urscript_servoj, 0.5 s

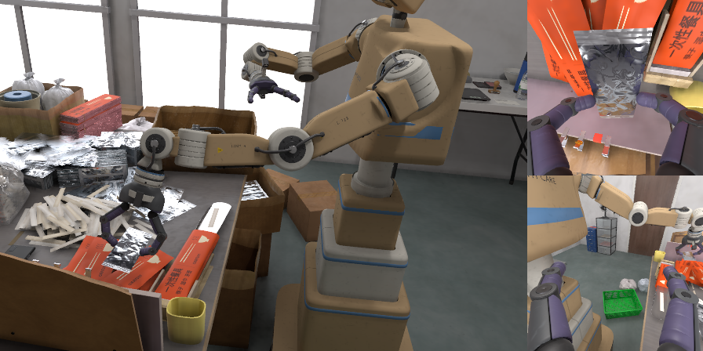R joints 48 34 -37 84 -83 45 112, 329 -92 287, -35 93 -7, 93 36 0, 126, tips 0 -74 146, 0 74 147. L joints 57 19 -14 41 -4 -81 -2, 592 497 122, 21 39 -90, -98 5 -21, 48, tips 0 34 133, 0 -31 132. Torso joints 503. Camera 291 1254 725, 3 -89 -46, -99 -7 7
servoj([0.8442, 0.5967, -0.6405, 1.4649, -1.4567, 0.7920, 1.9580]) # right
rq_move(0) # right
set_thumb([0.000, -0.074, 0.146]) # right
set_index([0.000, 0.074, 0.147]) # right
servoj([1.0032, 0.3378, -0.2381, 0.7118, -0.0649, -1.4101, -0.0370]) # left
rq_move(157) # left
set_thumb([0.000, 0.034, 0.133]) # left
set_index([0.000, -0.031, 0.132]) # left
set_torso([0.503])

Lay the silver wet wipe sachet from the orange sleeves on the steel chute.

servoj([0.8472, 0.5975, -0.6402, 1.4644, -1.4577, 0.7931, 1.9587]) # right
servoj([0.8400, 0.3180, -0.2383, 1.0152, -0.0428, -1.5439, 0.0164]) # left
rq_move(187) # left
set_thumb([0.000, 0.030, 0.132]) # left
set_index([0.000, -0.027, 0.131]) # left
